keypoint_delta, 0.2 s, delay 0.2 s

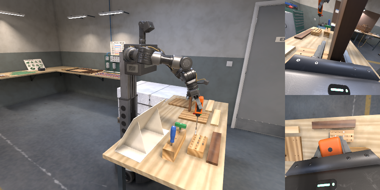R 366 358 920, 41 90 -13, -31 0 -95, 42. L 457 487 1412, -48 0 -88, -88 0 48, 44. Base. Camera 636, 0 30 95, 100 -1 0

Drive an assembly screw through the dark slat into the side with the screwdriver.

R500499501496499490502499508 L498499498500500499500500499 B500500500
